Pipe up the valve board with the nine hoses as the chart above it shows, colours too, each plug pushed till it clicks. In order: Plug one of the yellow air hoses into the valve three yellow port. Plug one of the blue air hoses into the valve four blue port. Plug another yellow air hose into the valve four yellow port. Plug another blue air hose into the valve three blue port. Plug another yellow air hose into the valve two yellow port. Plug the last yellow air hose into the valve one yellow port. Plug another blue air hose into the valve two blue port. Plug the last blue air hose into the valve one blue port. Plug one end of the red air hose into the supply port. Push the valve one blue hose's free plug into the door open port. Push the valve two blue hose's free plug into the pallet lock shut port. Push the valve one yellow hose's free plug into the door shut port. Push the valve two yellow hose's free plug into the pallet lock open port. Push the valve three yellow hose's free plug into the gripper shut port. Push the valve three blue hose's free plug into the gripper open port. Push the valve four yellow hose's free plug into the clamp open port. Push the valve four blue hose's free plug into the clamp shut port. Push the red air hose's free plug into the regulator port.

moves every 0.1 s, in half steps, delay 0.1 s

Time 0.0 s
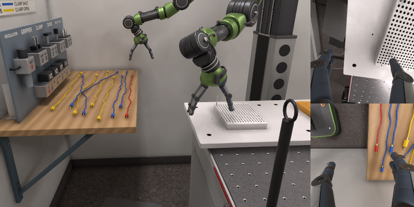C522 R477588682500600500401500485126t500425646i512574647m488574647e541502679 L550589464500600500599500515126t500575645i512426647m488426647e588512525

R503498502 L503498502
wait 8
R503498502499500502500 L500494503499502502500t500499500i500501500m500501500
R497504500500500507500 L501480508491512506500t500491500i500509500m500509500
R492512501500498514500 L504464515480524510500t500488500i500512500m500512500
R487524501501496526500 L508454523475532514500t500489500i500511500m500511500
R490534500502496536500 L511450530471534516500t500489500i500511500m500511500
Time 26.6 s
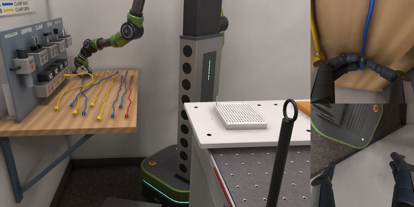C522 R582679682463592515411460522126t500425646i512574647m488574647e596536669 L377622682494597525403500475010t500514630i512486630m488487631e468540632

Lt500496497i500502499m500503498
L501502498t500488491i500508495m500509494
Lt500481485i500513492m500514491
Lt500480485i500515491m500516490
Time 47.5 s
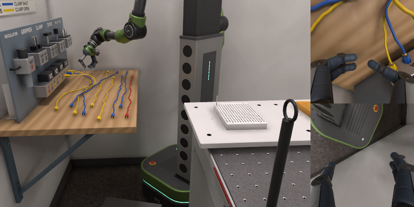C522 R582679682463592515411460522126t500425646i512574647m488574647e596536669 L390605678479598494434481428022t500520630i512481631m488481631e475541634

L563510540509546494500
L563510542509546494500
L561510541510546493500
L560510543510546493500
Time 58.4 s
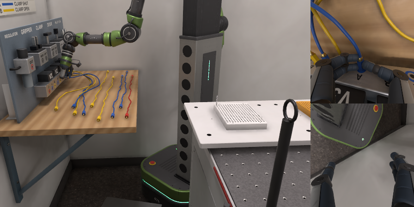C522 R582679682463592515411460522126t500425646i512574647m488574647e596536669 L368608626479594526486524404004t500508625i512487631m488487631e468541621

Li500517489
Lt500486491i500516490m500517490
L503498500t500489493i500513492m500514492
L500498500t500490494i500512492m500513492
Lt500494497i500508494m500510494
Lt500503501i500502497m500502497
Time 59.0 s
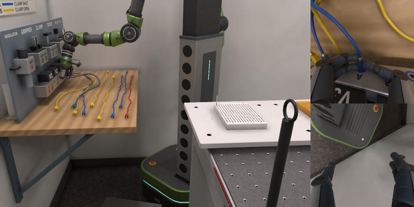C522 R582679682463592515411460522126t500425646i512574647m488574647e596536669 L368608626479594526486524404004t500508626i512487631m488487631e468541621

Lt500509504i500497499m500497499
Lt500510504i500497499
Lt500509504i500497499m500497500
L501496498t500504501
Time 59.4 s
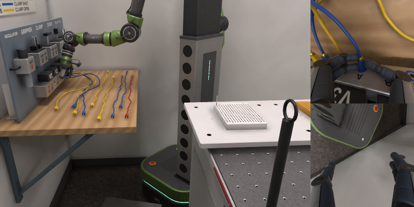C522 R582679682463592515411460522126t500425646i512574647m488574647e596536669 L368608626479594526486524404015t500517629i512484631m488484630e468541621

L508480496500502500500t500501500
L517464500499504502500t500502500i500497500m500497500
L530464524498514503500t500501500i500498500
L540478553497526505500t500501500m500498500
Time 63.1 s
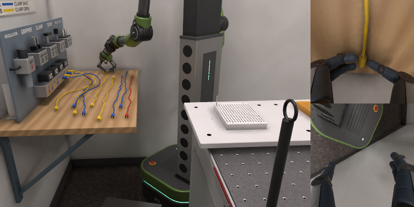C522 R582679682463592515411460522126t500425646i512574647m488574647e596536669 L414621712499597526400500495022t500520630i512481630m488481631e481543632

hold
L501502498
Lt500496500i500503501m500504500
Lt500495500i500504501m500505500
Lt500495500i500504501m500505500
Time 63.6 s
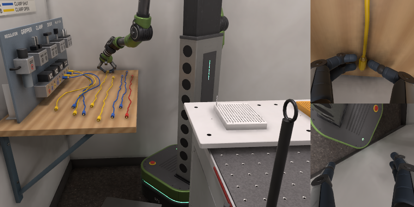C522 R582679682463592515411460522126t500425646i512574647m488574647e596536669 L414622712499597526400500495019t500518630i512482630m488482631e481543632

Lt500495500i500504501m500505500
Lt500495500i500504501m500505500
Lt500497500i500504501m500505500
Lt500499499i500500501m500501499
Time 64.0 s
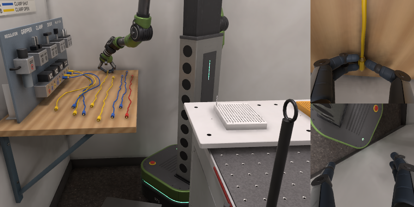C522 R582679682463592515411460522126t500425646i512574647m488574647e596536669 L414622712499597526400500495009t500513630i512487630m488487631e481543632

Lt500490494i500506497m500507496
Lt500483488i500512493m500513492
Lt500479483i500516490m500518489
L500500500t500481485
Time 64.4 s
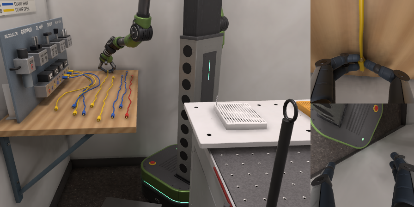C522 R582679682463592515411460522126t500425646i512574647m488574647e596536669 L414622712499597526400500495004t500509627i512488630m488487631e481543632

L500494500t500484488
L500486500i500514492
L500470500t500487491i500511493m500516490
L501458498t500489493i500509495m500514492
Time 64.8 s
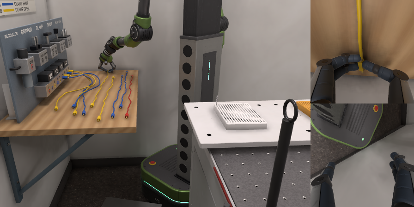C522 R582679682463592515411460522126t500425646i512574647m488574647e596536669 L414621712499597526400500495003t500508626i512489629m488487631e482543631

L501452498
L501456498
L500468500
hold
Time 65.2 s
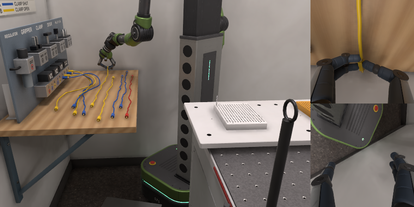C522 R582679682463592515411460522126t500425646i512574647m488574647e596536669 L414614711499597526400500495003t500509626i512489629m488487632e483543630

hold
hold
hold
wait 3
L497480480501490498500
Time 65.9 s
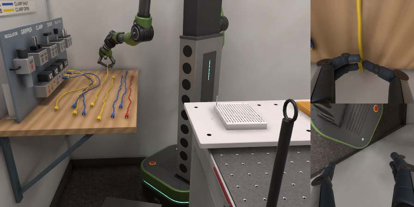C522 R582679682463592515411460522126t500425646i512574647m488574647e596536669 L414612712499597526400500495003t500509626i512489629m488487632e483543630

L493462461502480497500
L490440439503468495500
L487430425505460493500
L485424418506456495500t500487492i500511494m500515491
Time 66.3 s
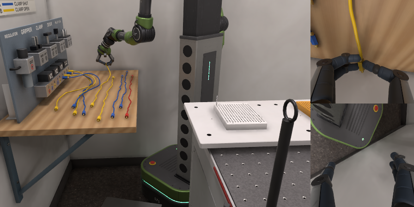C522 R582679682463592515411460522126t500425646i512574647m488574647e596536669 L412604703497596527402502480003t500509626i512489630m488487631e486544625

L483426414505456493500t500485490i500512493m500517490
L482436411505456493500t500484488i500514491m500518488
L481444410505454493500
L480458404505454493500
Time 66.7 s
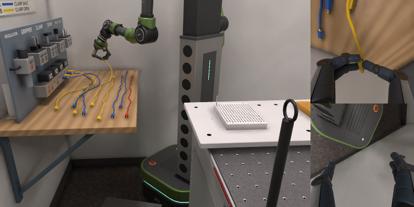C522 R582679682463592515411460522126t500425646i512574647m488574647e596536669 L409593689493595529411507455003t500508626i512490630m488487632e490544620

L478468401505454493500
L478482396505456493500
L477490395505456493500
L476498392505454493500
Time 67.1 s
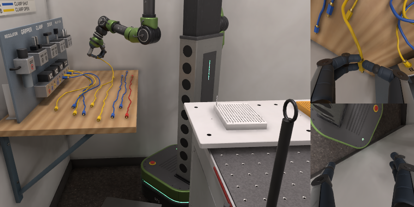C522 R582679682463592515411460522126t500425646i512574647m488574647e596536669 L404589672489595530426513434003t500508626i512490630m488487632e493544617

L475502391505454493500
L474506388503454492500
L474506388502456494500
L472510387503456495500
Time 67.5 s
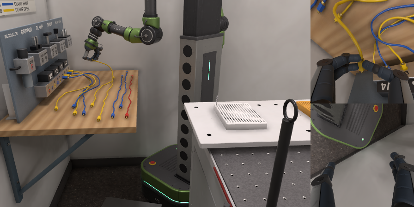C522 R582679682463592515411460522126t500425646i512574647m488574647e596536669 L399589653485594530447518417003t500508626i512490630m488487632e495544617

L471514386503456495500
L466526385503458495500
L461538386503462495500
L455552391503468495500
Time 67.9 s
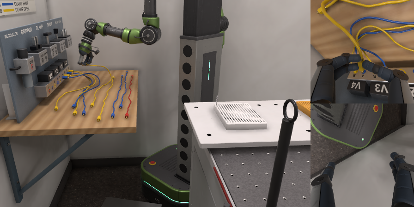C522 R582679682463592515411460522126t500425646i512574647m488574647e596536669 L393593634481594528469522407003t500508626i512490630m488487632e494544618

L451562396501474496500
L448568404500478497500
L446568414500482497500
L443550439500488500500
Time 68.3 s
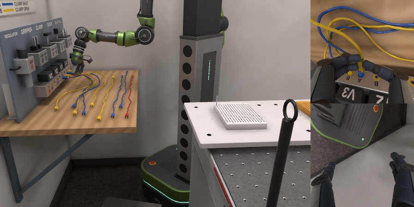C522 R582679682463592515411460522126t500425646i512574647m488574647e596536669 L384604617479594527483524404003t500508626i512490630m488487632e485544619

L445528463
L460508484
L479500495
Lt500486491i500511493m500516490
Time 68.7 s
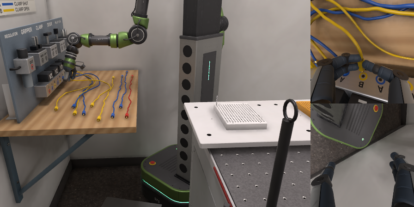C522 R582679682463592515411460522126t500425646i512574647m488574647e596536669 L376608612479594526486524404003t500508626i512490630m488487632e477543618

Lt500489493i500509494m500514492
hold
hold
L492500501500498497500
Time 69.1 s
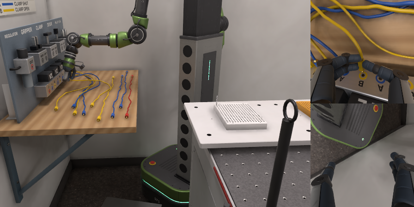C522 R582679682463592515411460522126t500425646i512574647m488574647e596536669 L376608612478594526486523404003t500508626i512489630m488487632e477543618

L482500502501496496500
L476498500
L478498499
L481498499
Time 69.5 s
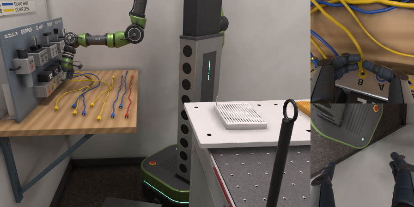C522 R582679682463592515411460522126t500425646i512574647m488574647e596536669 L373608613480594526488524404003t500508626i512489630m488487632e472542618

L484498498
L484498498
L481498499t500487492i500511494m500515491
L478498499t500485490i500513492m500517490
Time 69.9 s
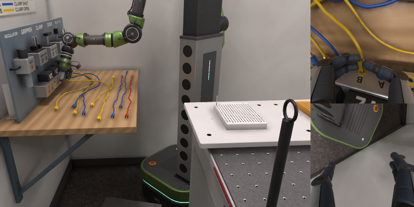C522 R582679682463592515411460522126t500425646i512574647m488574647e596536669 L371608612480594526488524404003t500508626i512489630m488487632e469541618

L480500500t500484488i500514491m500518488
L478498499t500484488
L476496500
L471496499
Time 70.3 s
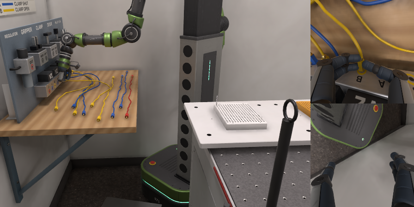C522 R583679682462592515411460522126t500425646i512574647m488574647e596536669 L370608612481595526488524404003t500508626i512489630m488487631e468541618

L471496499
L471496499
L480498500
L487498501
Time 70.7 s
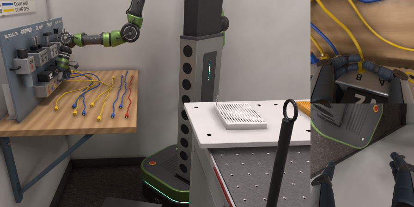C522 R583679682462592515411460522126t500425646i512574647m488574647e596536669 L369608612481595526488524404003t500508626i512489630m488487631e467541618

L494498501
L502498501
L506498502
L508498503
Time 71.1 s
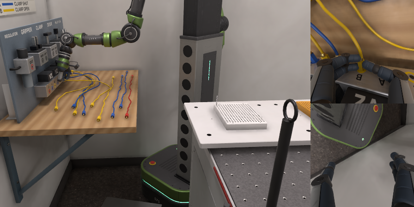C522 R582679682463592515411460522126t500425646i512574647m488574647e596536669 L369608612480594526488524404003t500508626i512489630m488487632e468541618

hold
Lt500486491i500512493m500516490
Lt500487492i500511494m500516491
Lt500485490i500513493m500517490
Lt500484488i500514491m500519488
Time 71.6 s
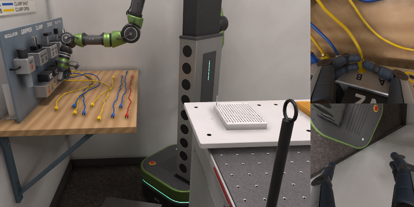C522 R582679682463592515411460522126t500425646i512574647m488574647e596536669 L369608612480594526488524404003t500508627i512490630m488487632e469541618

L506500502t500485489i500513492m500517489
L502500501t500492496i500508496m500511494
Lt500505502i500497500m500500498
Lt500509503i500494501m500496499
L502500501t500510503i500493500
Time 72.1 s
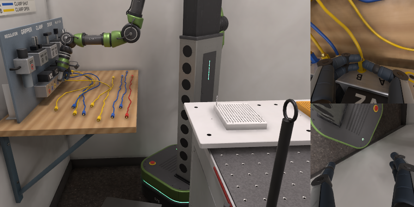C522 R582679682463592515411460522126t500425646i512574647m488574647e596536669 L369608612480594526488524404006t500511627i512488631m488487631e468541618

Lt500509502m500496499
Lt500504501i500498500m500498500
Lt500499500
L506486499500502500500t500498500i500501500
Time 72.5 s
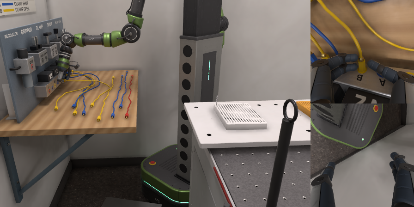C522 R582679682463592515411460522126t500425646i512574647m488574647e596536669 L369608612480594526488524404020t500520630i512483631m488483630e468541618

L513468495
L527462504499510502500t500502500i500498500m500498500
L543472526498522503500
L557488548497534505500
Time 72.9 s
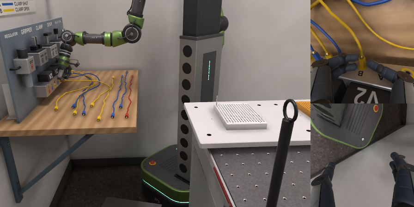C522 R582679682463592515411460522126t500425646i512574647m488574647e596536669 L372604612480594526485524404019t500519630i512482631m488482631e473542618

L565500564495540507500
L569506569495544507500
L568510573494546508500
L568512573495546507500
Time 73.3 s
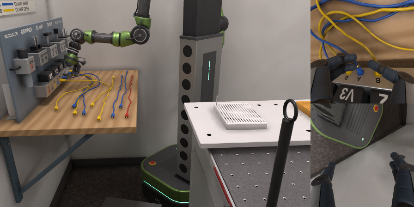C522 R582679682463592515411460522126t500425646i512574647m488574647e596536669 L383603623484595528462520410022t500520630i512481631m488481631e486544619

L568512573495546507500
L568512573495546507500
L568510573495548507500
L568510573497548508500
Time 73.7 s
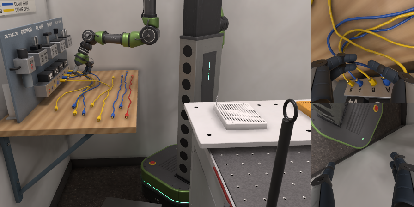C522 R582679682463592515411460522126t500425646i512574647m488574647e596536669 L394606635488595528438515423022t500520630i512481631m488481631e498544617

L568510573497546508500
L568512573497546508500
L569512572495546507500
L569512572495546507500
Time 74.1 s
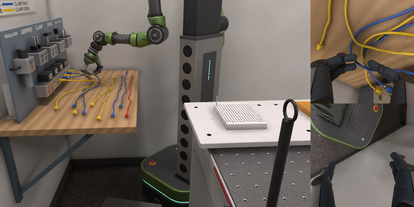C522 R582679682463592515411460522126t500425646i512574647m488574647e596536669 L406607647491595528419510442022t500520630i512481631m488481631e507542613

L568512573495546507500
L567512572497546508500
L567512572497548508500
L565512571497546505500
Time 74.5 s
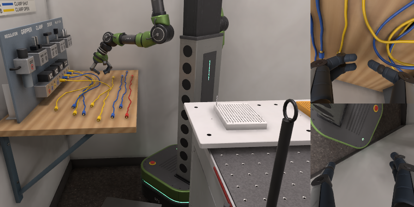C522 R582679682463592515411460522126t500425646i512574647m488574647e596536669 L418609659494596527406504466022t500520630i512481631m488481631e511541606

L563510570497544505500
L553508560498536503500
L540508543498528503500
L526504526499518502500
